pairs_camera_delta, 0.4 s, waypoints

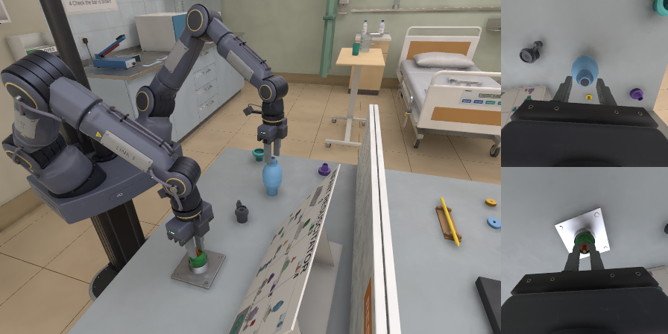R -138 210 718, 4 85 53, 55 -46 70, 18. L 73 -37 936, 3 85 53, 56 -45 69, 47. Base. Camera 625, -3 -85 -53

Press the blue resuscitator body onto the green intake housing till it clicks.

R: position x=+0 y=+0 z=+0 rotation rx=+0.0 ry=+0.0 rz=+0.1 grip=+6 | L: position x=+1 y=+8 z=+5 | base forward=+0 left=+0 turn_left=+0.0
